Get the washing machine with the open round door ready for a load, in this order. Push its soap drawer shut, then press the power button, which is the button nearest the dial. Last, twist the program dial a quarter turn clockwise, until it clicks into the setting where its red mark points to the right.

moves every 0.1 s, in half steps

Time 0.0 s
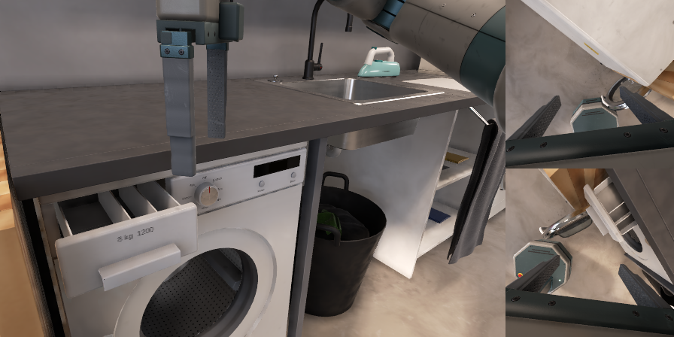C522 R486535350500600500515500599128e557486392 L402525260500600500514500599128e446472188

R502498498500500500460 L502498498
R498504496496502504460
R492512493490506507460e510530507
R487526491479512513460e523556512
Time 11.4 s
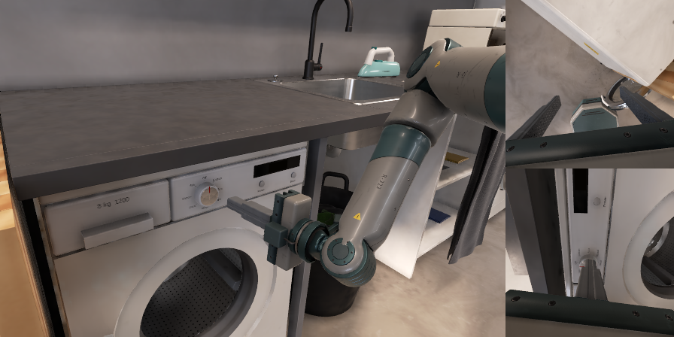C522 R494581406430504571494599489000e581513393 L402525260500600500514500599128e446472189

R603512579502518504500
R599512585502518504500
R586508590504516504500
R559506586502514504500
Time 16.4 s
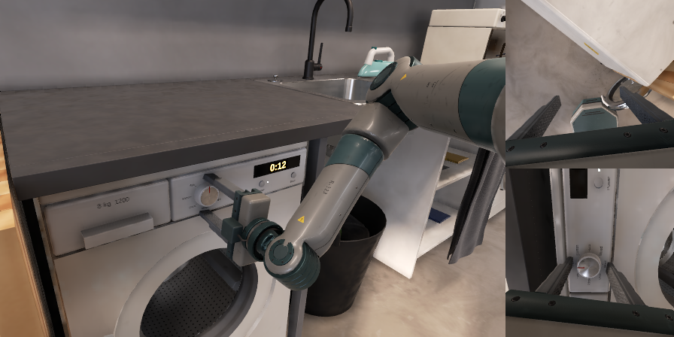C522 R478581411440500580489599492069e566521394 L402525260500600500514500599128e446472189

R500494498487500519500
R500498498473500538500
R500498498454500565500
R500498498438500584500
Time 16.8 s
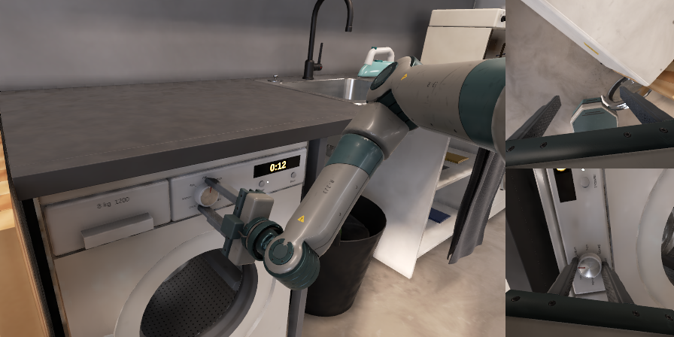C522 R478580411440500580471593478051e566521394 L402525260500600500514500599128e446472189

R500498498428500597500
R500498498425500603500
R500498498425500603500
R500498498427502599500
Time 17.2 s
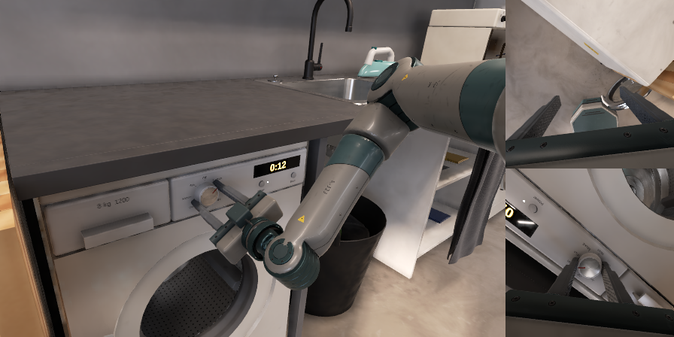C522 R478580411440500580428545447051e567521394 L402525260500600500514500599128e446472189

R500498498436502588500
R502498498447502573500
R502498498467502546500
hold
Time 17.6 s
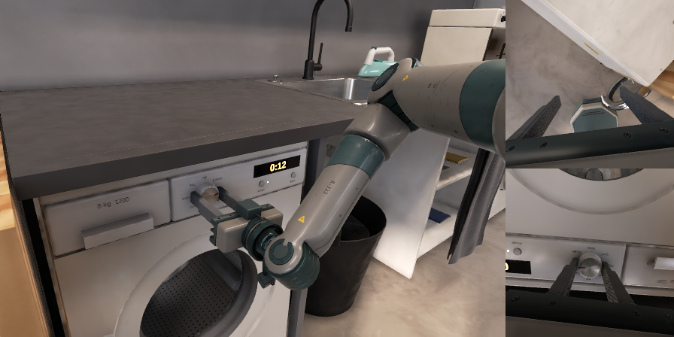C522 R478580411440500580420490441051e567521394 L402525260500600500514500599128e446472189

hold
R500498498498502502500
hold
hold
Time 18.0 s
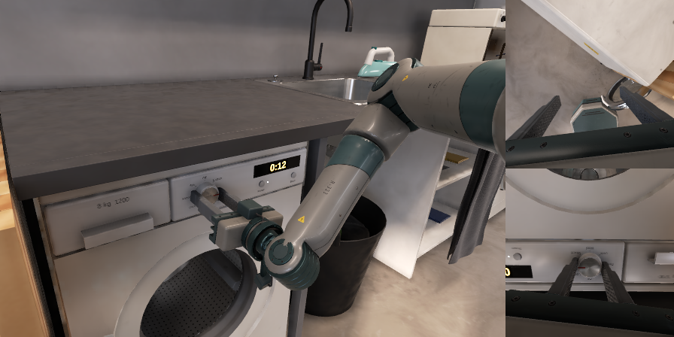C522 R478580411440500580421486441051e567521394 L402525260500600500514500599128e446472189

R502498496500502500526
R504498494
R513498481
R526498466500500498500
R544500437494494496500
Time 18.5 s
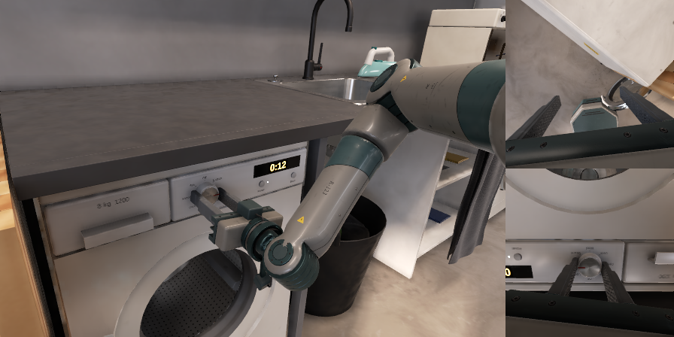C522 R478581411441500581420486441050e567522394 L402525260500600500514500599128e446472188

R560498414491488491500
R553498423489484491500
R542502437489484491500
R531502452490486493500
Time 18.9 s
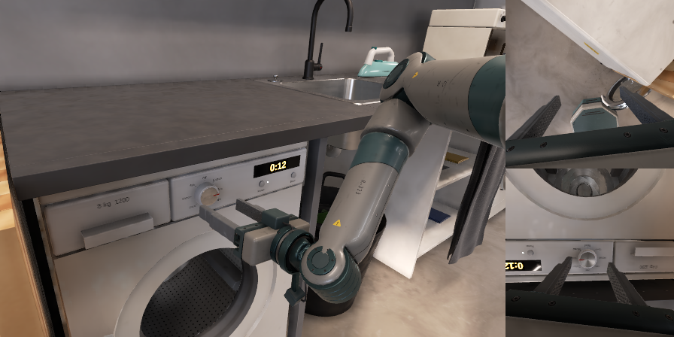C522 R488581397435508575424486436077e572518394 L402525260500600500514500599128e446472188

R522500463492490495500
R514498477
hold
hold
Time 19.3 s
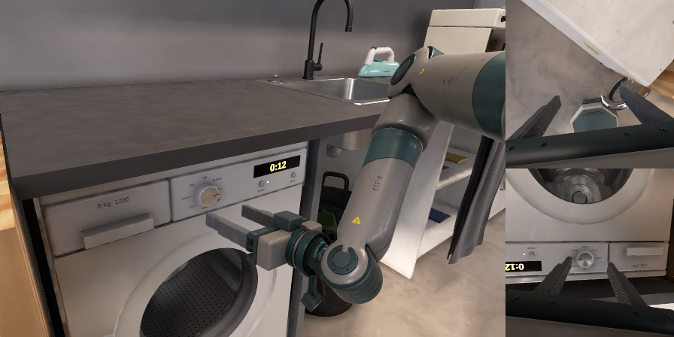C522 R491581392432512572427485433077e575517394 L402525260500600500514500599128e446472189

hold
hold
hold
hold
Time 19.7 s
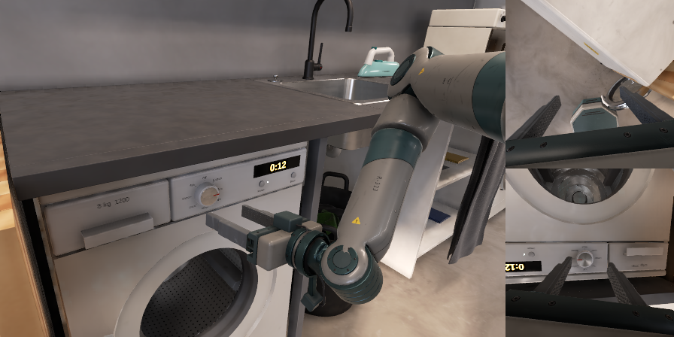C522 R491582392432512572427485433077e575517394 L402525260500600500514500599128e446472189

hold
hold
hold
hold
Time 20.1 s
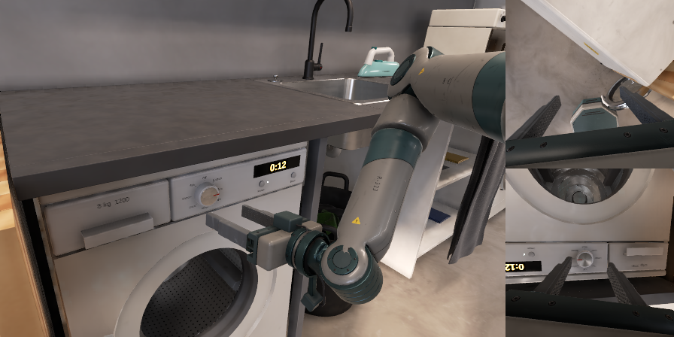C522 R491582392432512572427485433077e575517394 L402525260500600500514500599128e446472189

done
